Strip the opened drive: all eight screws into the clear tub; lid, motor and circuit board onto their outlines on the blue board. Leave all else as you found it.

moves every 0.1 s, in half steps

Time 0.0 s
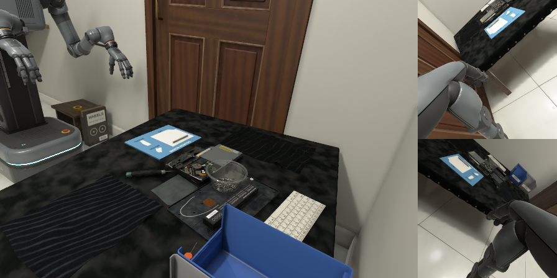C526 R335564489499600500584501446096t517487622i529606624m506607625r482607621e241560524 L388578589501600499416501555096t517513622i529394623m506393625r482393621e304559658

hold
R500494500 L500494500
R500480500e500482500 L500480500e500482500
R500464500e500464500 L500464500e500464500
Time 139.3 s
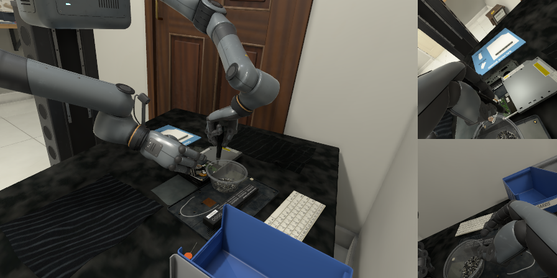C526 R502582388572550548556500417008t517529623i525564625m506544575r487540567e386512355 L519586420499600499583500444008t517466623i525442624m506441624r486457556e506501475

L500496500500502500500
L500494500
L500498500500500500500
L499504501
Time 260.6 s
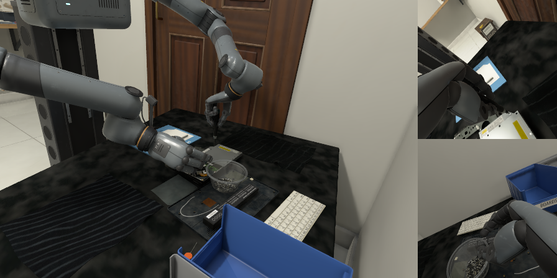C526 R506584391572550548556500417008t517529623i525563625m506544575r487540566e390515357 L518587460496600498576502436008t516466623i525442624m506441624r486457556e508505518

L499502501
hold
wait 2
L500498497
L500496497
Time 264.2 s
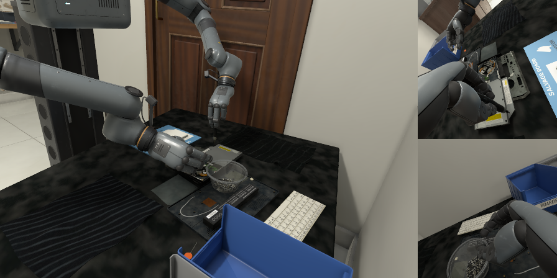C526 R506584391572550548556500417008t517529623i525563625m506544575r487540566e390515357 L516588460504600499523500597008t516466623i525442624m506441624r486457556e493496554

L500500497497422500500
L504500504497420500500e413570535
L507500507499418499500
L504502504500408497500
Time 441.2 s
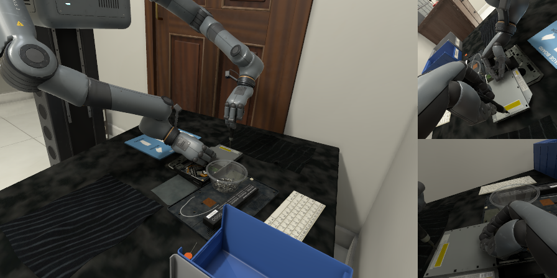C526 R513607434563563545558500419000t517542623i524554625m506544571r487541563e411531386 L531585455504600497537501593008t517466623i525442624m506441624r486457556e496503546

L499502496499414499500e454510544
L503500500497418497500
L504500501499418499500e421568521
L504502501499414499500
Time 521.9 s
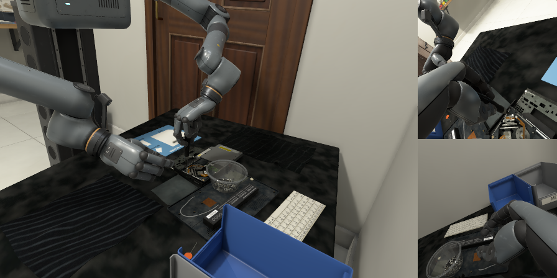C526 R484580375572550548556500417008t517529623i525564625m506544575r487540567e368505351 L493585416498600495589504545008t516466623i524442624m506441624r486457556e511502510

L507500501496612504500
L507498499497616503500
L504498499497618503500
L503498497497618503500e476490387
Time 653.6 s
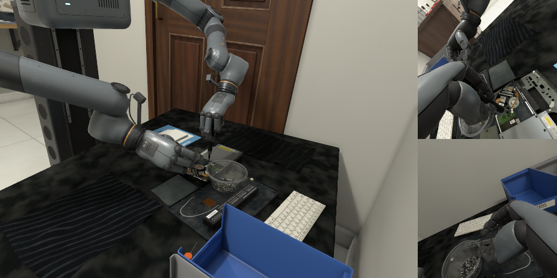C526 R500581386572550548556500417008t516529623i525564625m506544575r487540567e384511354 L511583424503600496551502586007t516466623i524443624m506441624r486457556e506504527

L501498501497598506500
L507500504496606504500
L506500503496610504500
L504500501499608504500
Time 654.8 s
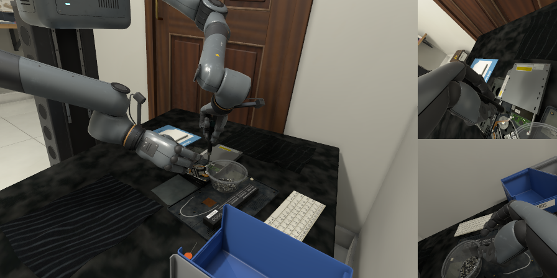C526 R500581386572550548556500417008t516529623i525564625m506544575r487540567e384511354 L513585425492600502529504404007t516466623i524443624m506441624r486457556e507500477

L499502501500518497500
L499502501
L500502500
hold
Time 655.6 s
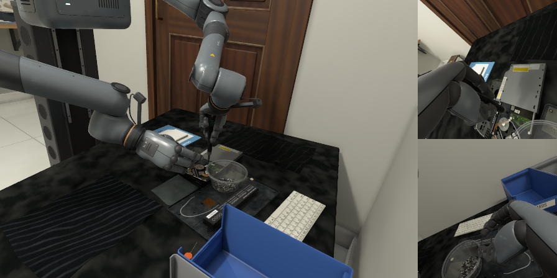C526 R500581386572550548556500417008t516529623i525564625m506544575r487540567e384511354 L513585425493600502525504403007t516466623i524443624m506441624r486457556e507499477

L500504500
hold
hold
hold
L499496499
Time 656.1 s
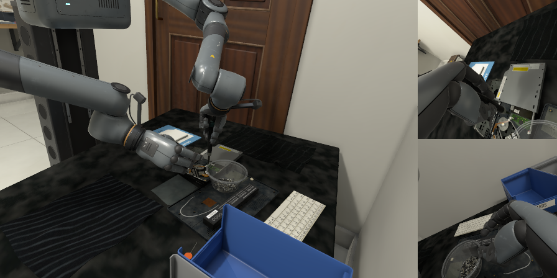C526 R500581386572550548556500417008t516529623i525564625m506544575r487540567e384511354 L513586425493600502525504403007t516466623i524443624m506441624r486457556e507499477

L499494499
L500498500
L500504500
hold
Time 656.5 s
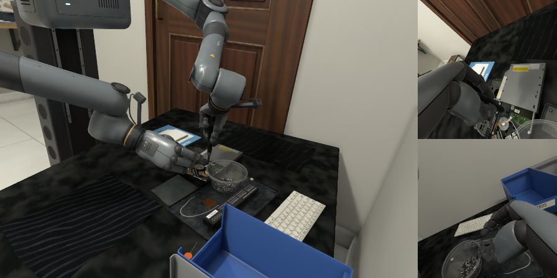C526 R500581386572550548556500417008t516529623i525564625m506544575r487540567e384511354 L513585425493600502525504403007t516466623i524443624m506441624r486457556e507499476

hold
hold
L499496501
L500494503
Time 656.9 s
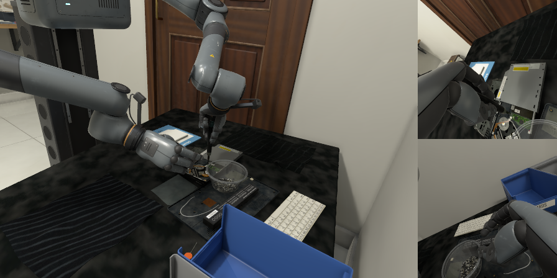C526 R500581386572550548556500417008t516529623i525564625m506544575r487540567e384511354 L512585425493600502525504403007t516466623i524443624m506441624r486457556e507499477

L501498501
L500504500
hold
hold
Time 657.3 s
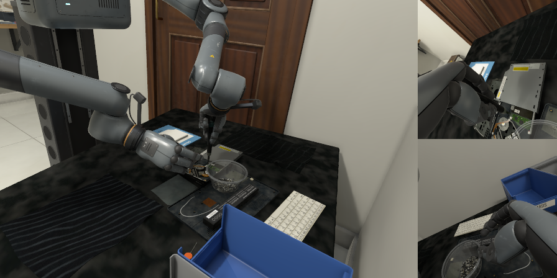C526 R500581386572550548556500417008t516529623i525564625m506544575r487540567e384511354 L512586425493600502525504403007t516466623i524443624m506441624r486457556e507500477

hold
L500496500
L501494499
L501498499
L500504500
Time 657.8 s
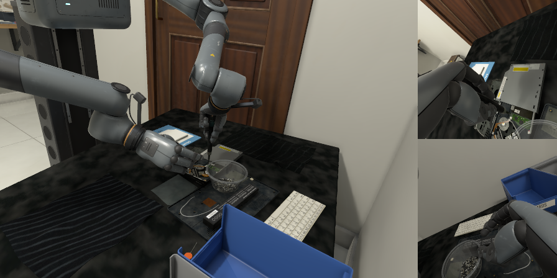C526 R500581386572550548556500417008t516529623i525564625m506544575r487540567e384511354 L513585425493600502525504403007t516466623i524443624m506441624r486457556e507499477

hold
hold
hold
L499502501500480500500
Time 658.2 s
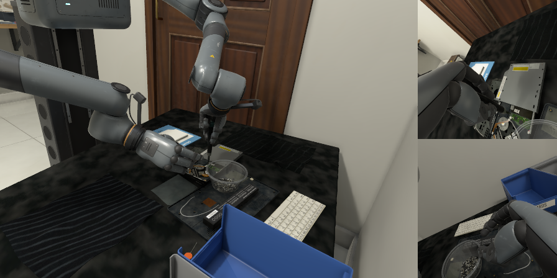C526 R500581386572550548556500417008t516529623i525564625m506544575r487540567e384511354 L512586425493600502526504404007t516466623i524443624m506441624r486457556e507500477

L500504503500458500500
L501502504500442500500
L500502503500430500500e507504524
L500502503500424500500
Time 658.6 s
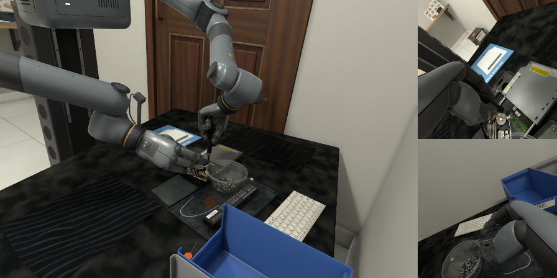C526 R500581386572550548556500417008t516529623i525564625m506544575r487540567e384511354 L512586425493600499567504426007t516466623i524443624m506441624r486457556e508501480

L499502504500424500500
L499502504500424500500
L499502504499424501500
L497502503499424501500e512500568
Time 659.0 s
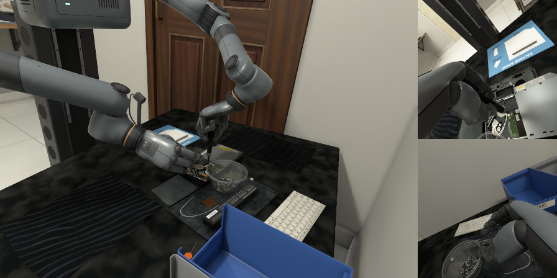C526 R500581386572550548556500417008t516529623i525564625m506544575r487540567e384511354 L512586426495600495597504474007t516466623i524443624m506441624r486457556e510503492

L497502503500424500500
L497502503500426500500
L496502501500426500500
L496504501500424500500
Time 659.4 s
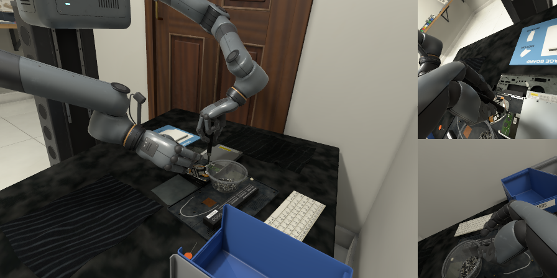C526 R500581386572550548556500417008t516529623i525564625m506544575r487540567e384511354 L511586426498600493595504530007t516466623i524443624m506441624r486457556e511503507

L496504501500424500500
L494502500499426499500e494488569
L496504499499426499500
L496504499500430500500
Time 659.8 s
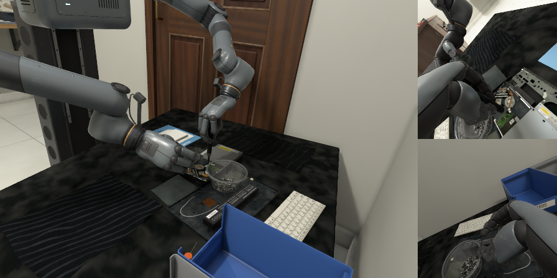C526 R500581386572550548556500417008t516529623i525564625m506544575r487540567e384511354 L511586425502600493569503572007t516466623i524443624m506441624r486457556e510500522

L496504499500436500500
L497504500499444499500
L497504500499450499500
L497504500499450499500
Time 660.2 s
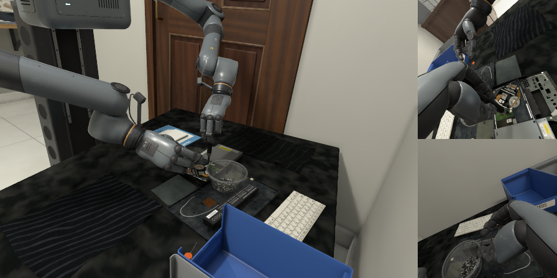C526 R500581386572550548556500417008t516529623i525564625m506544575r487540567e384511354 L510586425505600495528504596007t516466623i524443624m506441624r486457556e507501530

L500504500499446499500
L500504500501438499500
L499504499501432499500e418592521
L500504497500426497500
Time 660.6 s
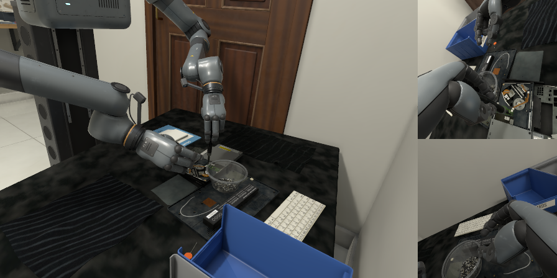C526 R500581386572550548556500417008t516529623i525564625m506544575r487540567e384511354 L510585424506600498481503598007t516466623i524443624m506441624r486457556e494515536

L499504499500424497500
L499504499500424497500
L500504497501424496500
L500504497503424497500
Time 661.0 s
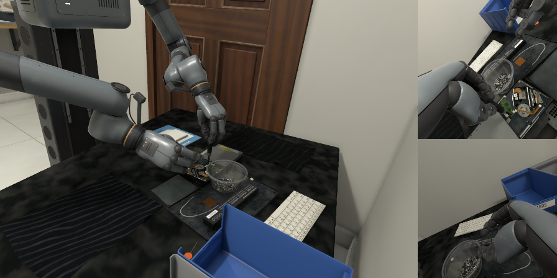C526 R500581386572550548556500417008t516529623i525564625m506544575r487540567e384511354 L510585424507600501431504572007t516466623i524443624m506441624r486457556e476532532

L499504496501426499500
L500498497501436499500e458536442
L499492499503450497500
L500484500501472499500
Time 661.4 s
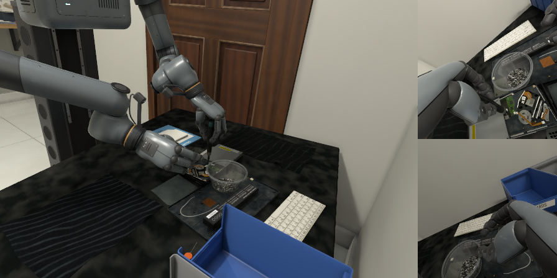C526 R500581386572550548556500417008t516529623i525564625m506544575r487540567e384511354 L511584423506600504407504536007t516466623i524443624m506441624r486457556e466541520

L501482501
L503488503501500499500
hold
hold
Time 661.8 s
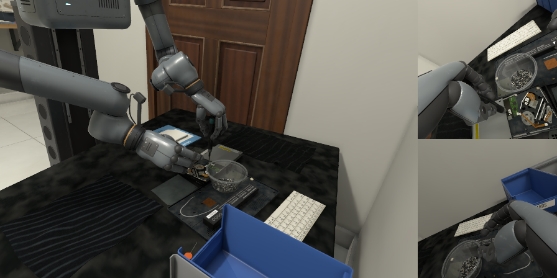C526 R500581386572550548556500417008t516529623i525564625m506544575r487540567e384511354 L511582424506600505406504535007t516466623i524443624m506441624r486457556e466541519

hold
hold
hold
L499500501500544503500
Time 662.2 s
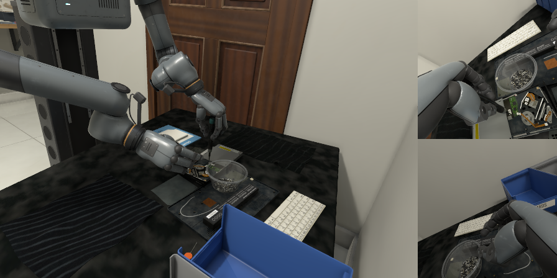C526 R500581386572550548556500417008t516529623i525564625m506544575r487540567e384511354 L511582424506600505408503539007t516466623i524443624m506441624r486457556e466541519

L499500501499590504500e560452579
L501500504499608504500
L504500504500608506500
L507500501499602507500
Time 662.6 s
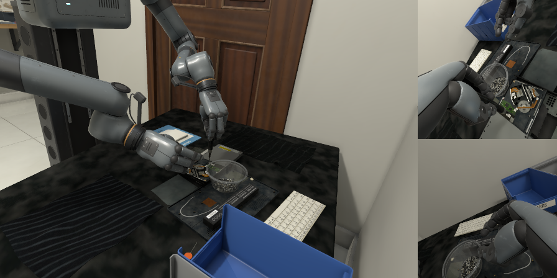C526 R500581386572550548556500417008t516529623i525564625m506544575r487540567e384511354 L511583424506600501462501593007t516466623i524443624m506441624r486457556e482528534

L510498501497594506500e606394515
L509498503496590504500
L501496499496586504500
L496498496497584506500
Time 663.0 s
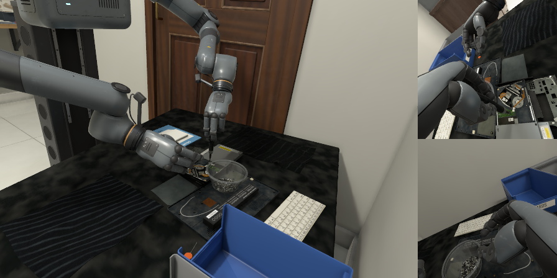C526 R500581386572550548556500417008t516529623i525564625m506544575r487540567e384511354 L511583424503600497528502596007t516466623i524443624m506441624r486457556e502507533

L494498497499586504500
L493498499496586504500
L499498501494596506500
L506500506496606504500
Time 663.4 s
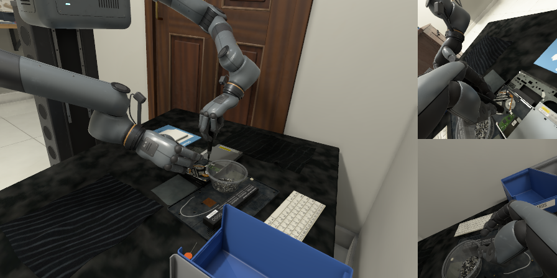C526 R500581386572550548556500417008t516529623i525564625m506544575r487540567e384511354 L511584425498600495582505557007t516466623i524443624m506441624r486457556e509503519

L507500504496610504500
L506500500497610506500
L504500499499610504500
L503502497499608501500
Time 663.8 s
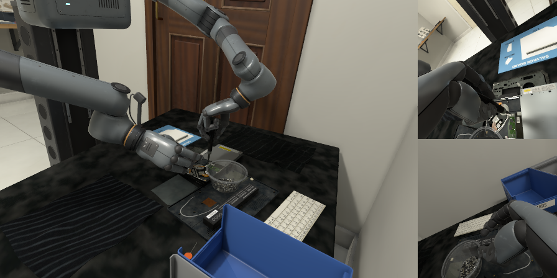C526 R500581386572550548556500417008t516529623i525564625m506544575r487540567e384511354 L513584425492600496597507479007t516466623i524443624m506441624r486457556e510505496

L503502497497608500500e486486403
L501500499497610500500
L501500499497610500500
L497502497497602497500e495480459
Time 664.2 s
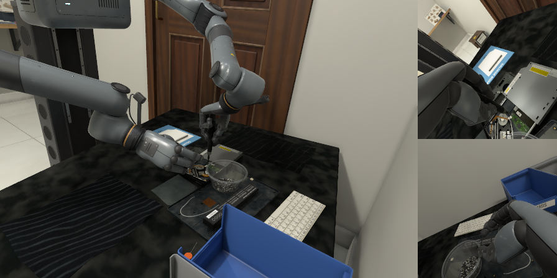C526 R500581386572550548556500417008t516529623i525564625m506544575r487540567e384511354 L513585425490600501552506415007t516466623i524443624m506441624r486457556e506503479

L497502500499574496500e505470477
R501498501 L499502501500542497500
L500504503499520499500
R500500500 L497504500
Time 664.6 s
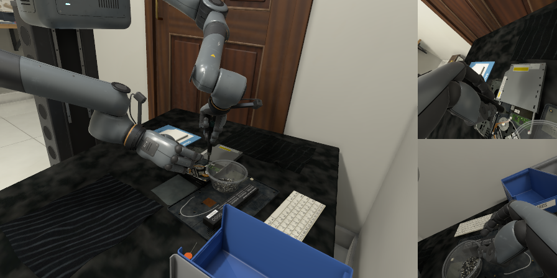C526 R500581386572550548556500417008t516529623i525564625m506544575r487540567e384511354 L513586425493600502525504403007t516466623i524443624m506441624r486457556e507499476

hold
hold
L500500500
hold
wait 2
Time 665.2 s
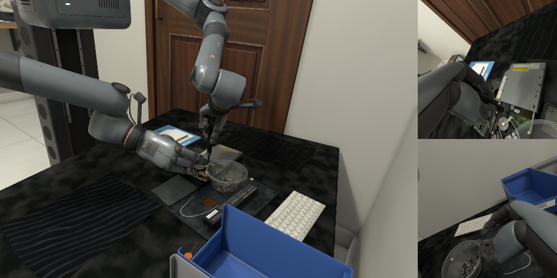C526 R500581386572550548556500417008t516529623i525564625m506544575r487540567e384511354 L513586425493600502525504403007t516466623i524443624m506441624r486457556e507499476

L500496500
L500494500
L501498501
L501504501
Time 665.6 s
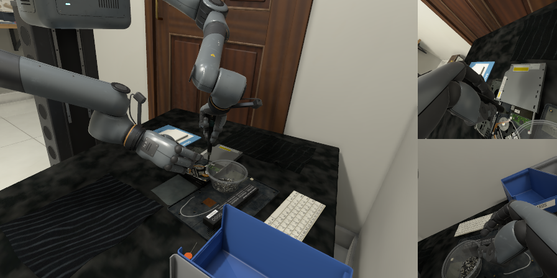C526 R500581386572550548556500417008t516529623i525564625m506544575r487540567e384511354 L513585425493600502525504403007t516466623i524443624m506441624r486457556e507499477

hold
hold
hold
L499496499
L499494499
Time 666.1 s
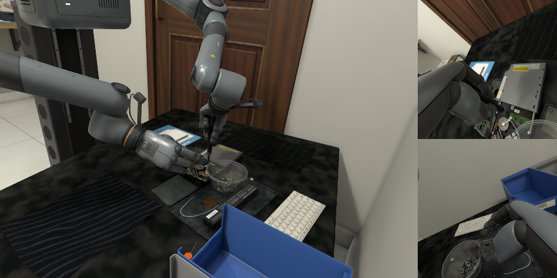C526 R500581386572550548556500417008t516529623i525564625m506544575r487540567e384511354 L513586425493600502525504403007t516466623i524443624m506441624r486457556e507499476

L500498500
L500504500
hold
hold
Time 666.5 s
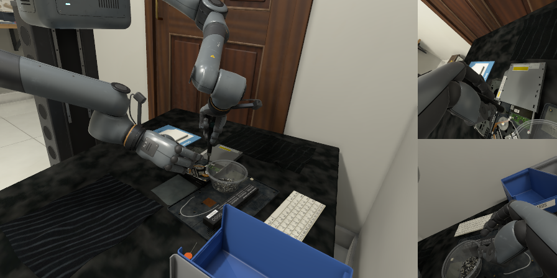C526 R500581386572550548556500417008t516529623i525564625m506544575r487540567e384511354 L513586425493600502525504403007t516466623i524443624m506441624r486457556e507499476

hold
L499496501
L500494503
L501498501
L500502500
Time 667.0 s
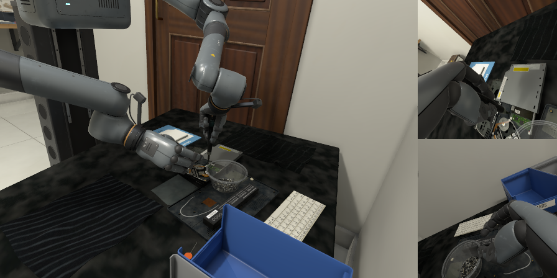C526 R500581386572550548556500417008t516529623i525564625m506544575r487540567e384511354 L513585425493600502525504403007t516466623i524443624m506441624r486457556e507499477

L500504500
hold
hold
hold
L499496499
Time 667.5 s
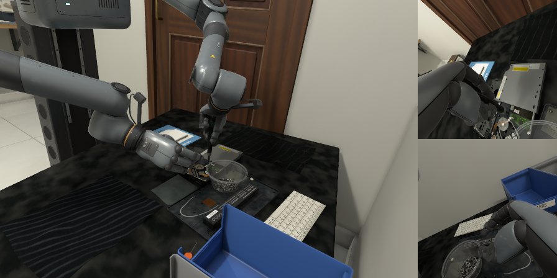C526 R500581386572550548556500417008t516529623i525564625m506544575r487540567e384511354 L513586425493600502525504403007t516466623i524443624m506441624r486457556e507499477

L499494499
L500498500
L500502500
L500504500
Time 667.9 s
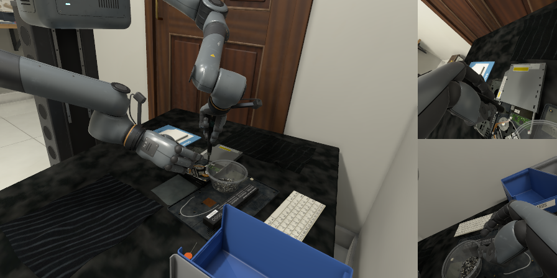C526 R500581386572550548556500417008t516529623i525564625m506544575r487540567e384511354 L513586425493600502525504403007t516466623i524443624m506441624r486457556e507499477

hold
hold
hold
L499502501500480500500
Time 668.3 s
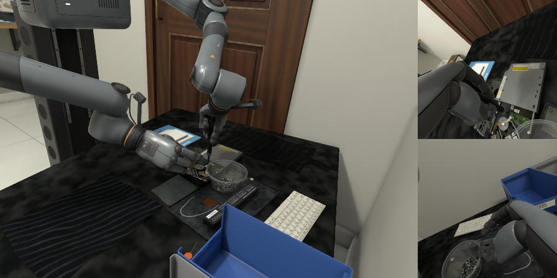C526 R500581386572550548556500417008t516529623i525564625m506544575r487540567e384511354 L512586425493600502527504404007t516466623i524443624m506441624r486457556e507499476

L500504503500460500500
L501504504500442500500
R500500500 L500504503500430500500e507504521
L500504503500426500500
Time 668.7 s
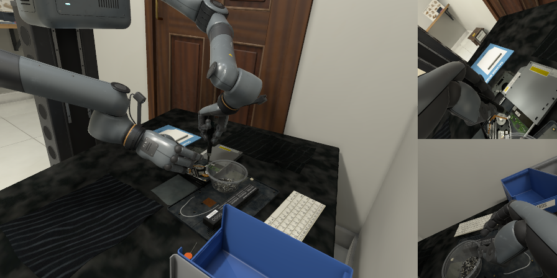C526 R500581386572550548556500417008t516529623i525564625m506544575r487540567e384511354 L512586425493600499567504426007t516466623i524443624m506441624r486457556e508501480

L499504504500424500500
L499504504500424500500
L499504504500424500500
L499504504500424500500e510502566
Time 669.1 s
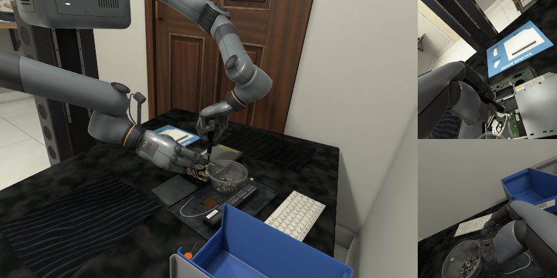C526 R500581386572550548556500417008t516529623i525564625m506544575r487540567e384511354 L512586426495600495596504473007t516466623i524443624m506441624r486457556e510502491

L497504503500422500500
L497504503500422500500
L497504503500422500500
L496504501500422500500e498496576
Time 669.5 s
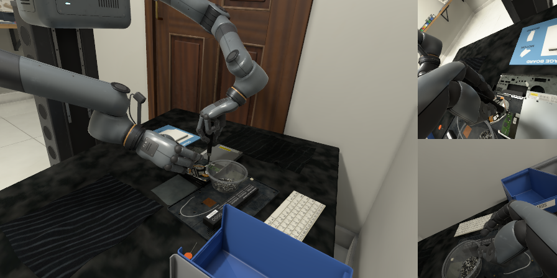C526 R500581386572550548556500417008t516529623i525564625m506544575r487540567e384511354 L511586426499600494595503531007t516466623i524443624m506441624r486457556e511502507

L496504501500424500500
L496504499500424500500
L496504499500424500500
L497504500499430499500
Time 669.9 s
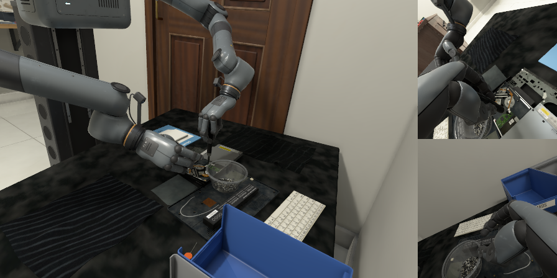C526 R500581386572550548556500417008t516529623i525564625m506544575r487540567e384511354 L510586425502600494564503577007t516466623i524443624m506441624r486457556e510500522

L497504500499436499500
L497504500499442499500
L497504500500450500500
L499504499499450501500
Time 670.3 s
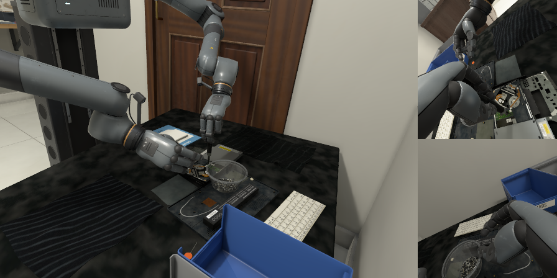C526 R500581386572550548556500417008t516529623i525564625m506544575r487540567e384511354 L510586425504600495528503596007t516466623i524443624m506441624r486457556e507500530

L500504500499446499500
L500504500500440497500
L500504500499432499500
L500504500499426499500
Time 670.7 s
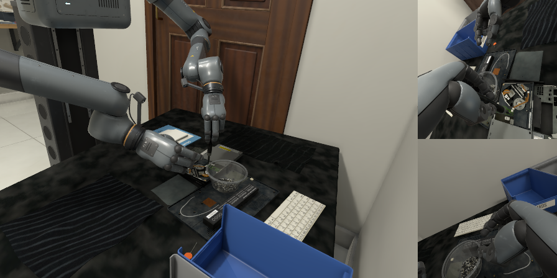C526 R500581386572550548556500417008t516529623i525564625m506544575r487540567e384511354 L510585425506600497481504598007t516466623i524443624m506441624r486457556e495514536

L499504499500424497500
L499504496500422497500
L500504497501422499500
L500504497501422499500
